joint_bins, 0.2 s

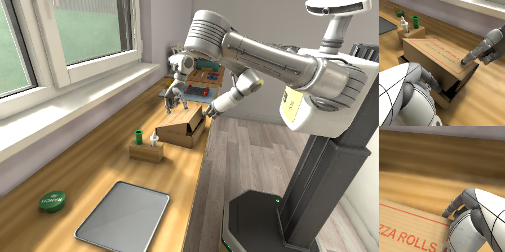R joints 92 46 -97 85 -71 52 -106, 608 -8 80, -46 49 -74, 80 -13 -58, 53, tips 11 3 134, 16 98 136, 7 47 80, -11 43 71. L joints 103 31 -93 132 -122 89 13, 439 -17 90, 29 -55 -78, -64 -72 27, 52, tips 11 -4 134, 16 -98 135, 6 -47 81, -11 -43 71. Torso joints 643. Base. Camera 400 825 468, 15 -86 -48, -98 -21 7

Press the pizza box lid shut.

129 128 127 129 127 128 130 123 128 128 128 128 129 127 128 128 128 128 128 128 127 128 126 129 118 128 130 130 128 128 128 128 128 129 128 128 128 128 128 128 128 128 128 128
